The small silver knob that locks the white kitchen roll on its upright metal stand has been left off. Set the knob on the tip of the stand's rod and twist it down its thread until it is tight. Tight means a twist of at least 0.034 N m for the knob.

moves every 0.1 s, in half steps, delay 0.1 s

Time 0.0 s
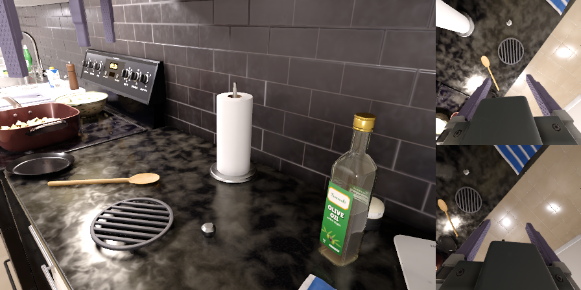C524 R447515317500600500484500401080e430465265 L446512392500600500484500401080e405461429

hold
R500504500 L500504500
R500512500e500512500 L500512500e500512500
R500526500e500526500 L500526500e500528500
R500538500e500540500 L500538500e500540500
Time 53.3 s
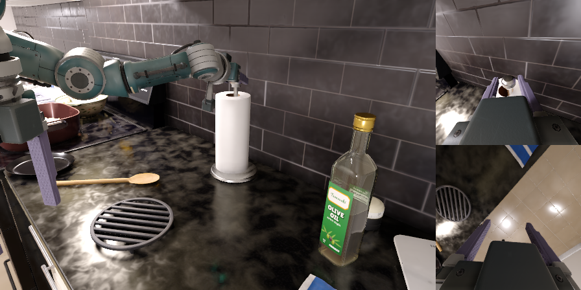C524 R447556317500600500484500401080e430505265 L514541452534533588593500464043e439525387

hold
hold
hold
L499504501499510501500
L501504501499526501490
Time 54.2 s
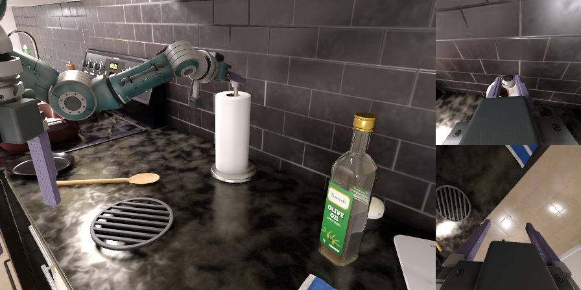C524 R447556317500600500484500401080e430505265 L514541452557533575580499440030e429537393

L501506496500570503500e435508568
L501506496501564501500e453492554
L501506493501560501500e468478550
L500506494500560503500e486466544
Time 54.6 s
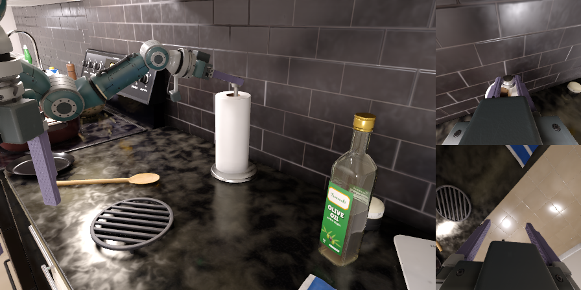C524 R447556317500600500484500401080e430505265 L515541452586533540542499409030e416540407

L500508494500560503500
L498506496501554501500
L498506496501542501513
L497504497501526501500
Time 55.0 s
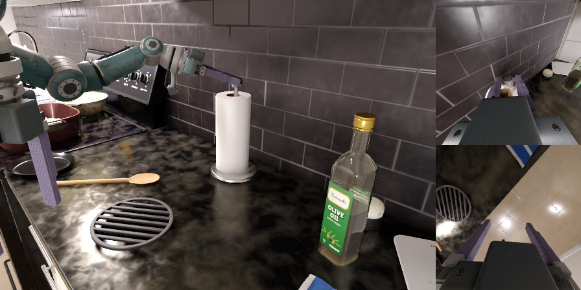C524 R447556317500600500484500401080e430505265 L515541451594533502502500400030e416531415

hold
hold
hold
L501500501500500500500
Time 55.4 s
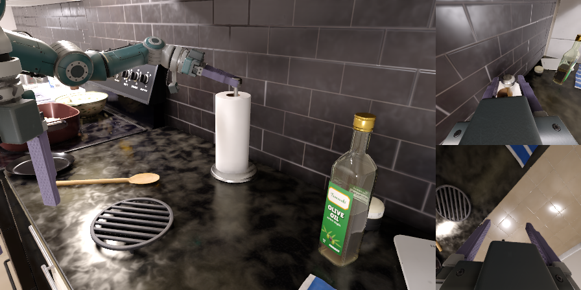C524 R447556317500600500484500401080e430505265 L515541450594533491490500400043e419524416

hold
L500500503500490500500
L500500503500476500500
L500504500499460501500e467564483
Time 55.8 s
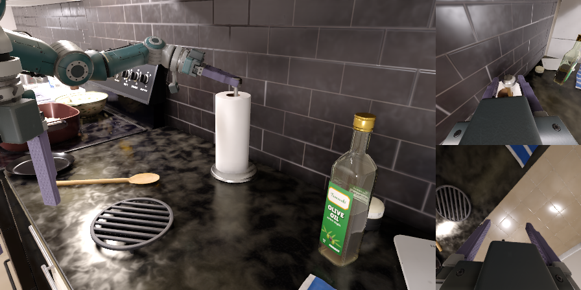C524 R447556317500600500484500401080e430505265 L515541451594533493493500400043e419525416

L501502501500448500500
L500498503501440499500
L500496503500440497500e509538457
L497496506499438499500e526524454
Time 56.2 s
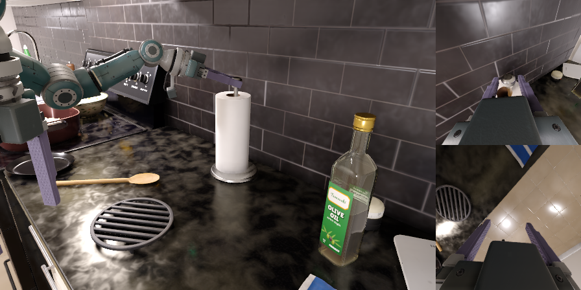C524 R447556317500600500484500401080e430505265 L515542451591534525526501403043e414537411

L498498509500434500500e544510446
L495498509501428499500e563498431
L496498507501428499500
L495498506501430499500
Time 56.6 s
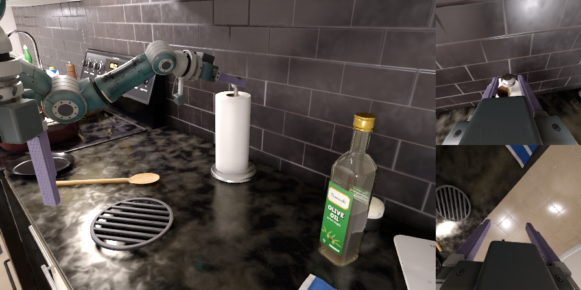C524 R447556317500600500484500401080e430505265 L515542452570534562566500425043e422540400

L494496503501440499500
L496496502503452500479
L496496502501470501500
L497496500500486500500
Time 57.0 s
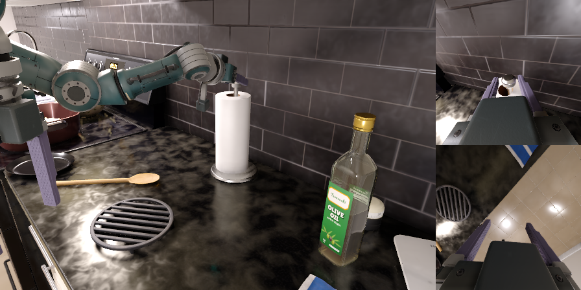C524 R447556317500600500484500401080e430505265 L514541452539533586591500459043e437528388

hold
L499502501
hold
hold
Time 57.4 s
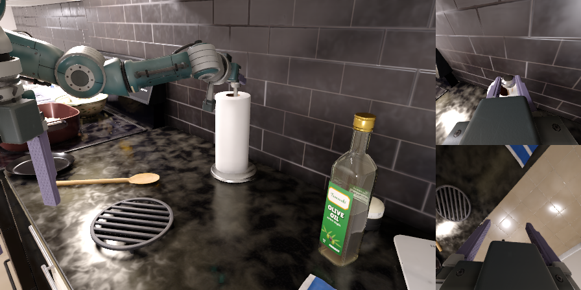C524 R447556317500600500484500401080e430505265 L514541452533533588594500465031e440524387

L500504503500510500500
L501504501499524501500
L501506501499542501500
L501506501500556500500
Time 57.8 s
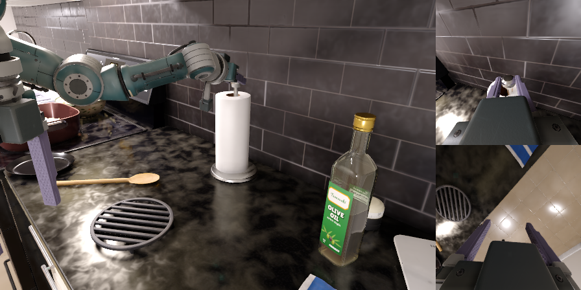C524 R447556317500600500484500401080e430505265 L514541452540534585591500458030e436529388

L501506499501568501500
L501506496500570503500e428534564
L501506496500572503500e438514562
L501506493501568501500e453494557
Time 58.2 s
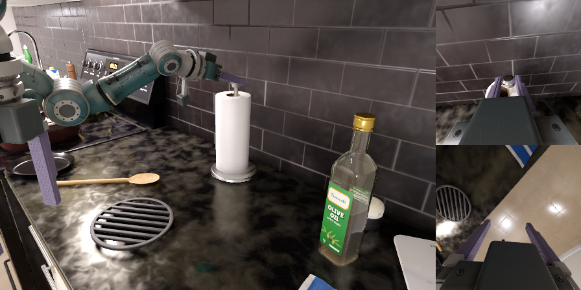C524 R447556317500600500484500401080e430505265 L515541452573534559563499423030e422541399

L501506493501564501500e468478555
L500506494501554501500
L500504494501544501500
L498504496501532501500
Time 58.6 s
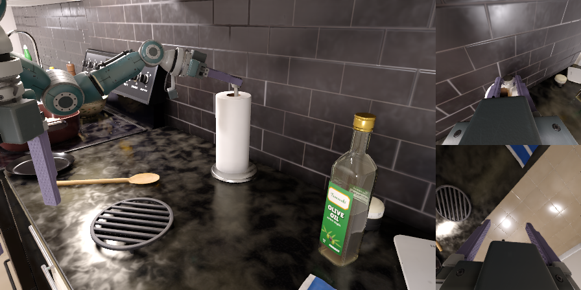C524 R447556317500600500484500401080e430505265 L515541451592533522524499403030e415538410

L497504497501522501500
L499504499501514501500
L499502499501510501500
hold
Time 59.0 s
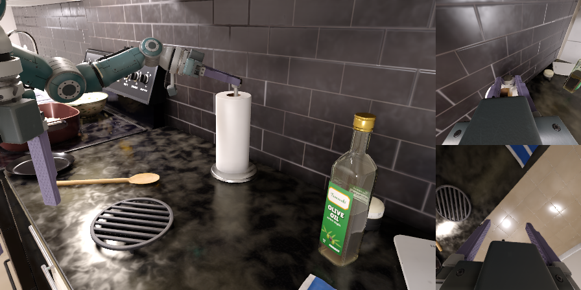C524 R447556317500600500484500401080e430505265 L515541451594533507508500400030e415533414

hold
hold
L500502497500500500515
hold
hold
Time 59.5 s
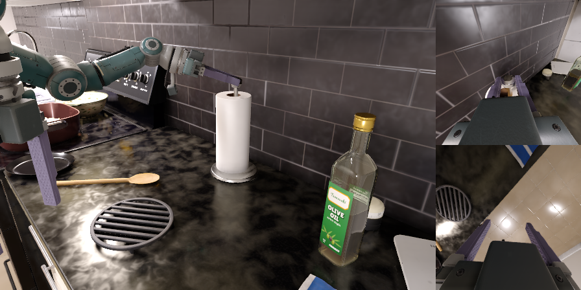C524 R447556317500600500484500401080e430505265 L515541451594533505505500400030e415532415

hold
hold
hold
L490498502500500500511
